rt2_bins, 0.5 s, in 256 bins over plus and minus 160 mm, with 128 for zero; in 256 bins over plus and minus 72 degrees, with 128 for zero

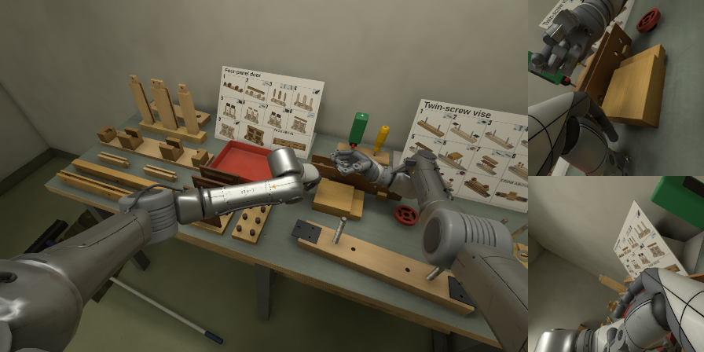R 723 -88 982, -46 88 14, 88 47 -4, 6, tips 17 34 122, 19 67 124, 6 47 80, -11 43 71. L 721 -9 842, 19 15 -97, -62 79 0, 8, tips 17 -33 122, 18 -67 123, 7 -47 80, -11 -44 71. Base. Head 11 46. Camera 137 14 1509, 68 13 -72, 18 -98 0

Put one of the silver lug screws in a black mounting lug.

0 128 128 128 128 128 128 239 128 128 128 128 128 128 128 128 128 128 128 128 134 133 109 128 128 128 239 128 127 128 128 128 128 128 128 128 128 128 128 128 128 128 128 128
